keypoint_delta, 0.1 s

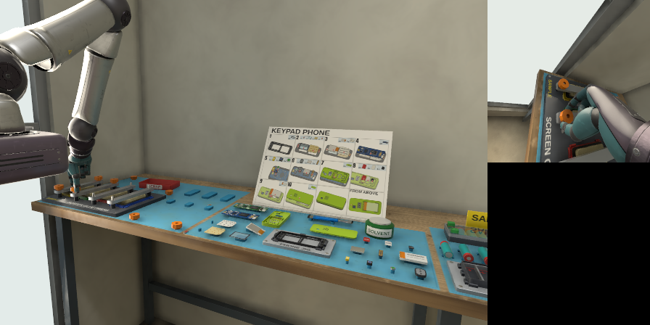R -568 273 1025, -1 100 -1, -61 0 79, 12, tips 13 27 124, 16 64 125, 7 45 63, -10 43 56, -22 41 51. Base. Camera 1130, 0 17 99, 100 -2 0

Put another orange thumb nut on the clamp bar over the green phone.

R501501499485499509517499497t505517495i501484495m500500500r500500500l501499501 B500500500
